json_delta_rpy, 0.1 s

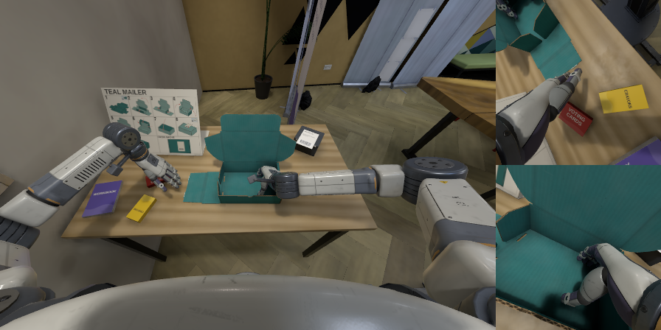R 493 -52 798, 5 26 -97, 100 -1 5, 80, tips 20 -1 124, 21 93 126, 5 94 125, -11 93 121, -27 96 107. L 473 380 852, -1 52 -86, -4 86 52, 30, tips 61 -100 76, 27 -141 100, 4 -148 107, -17 -139 103, -39 -120 89. Base. Head 0 52. Camera 120 2 1402, 62 0 -79, 0 -100 0

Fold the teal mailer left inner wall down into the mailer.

{"right": {"grip": 0.82}, "left": {"position": {"x": 0.0, "y": -0.7, "z": -1.7}, "grip": 0.30, "thumb": {"thumb_x": -4.1, "thumb_y": -0.9, "thumb_z": -0.7}, "index": {"index_x": -0.3, "index_y": 2.1, "index_z": 1.8}, "little": {"little_x": 0.9, "little_y": 1.4, "little_z": 0.7}}}
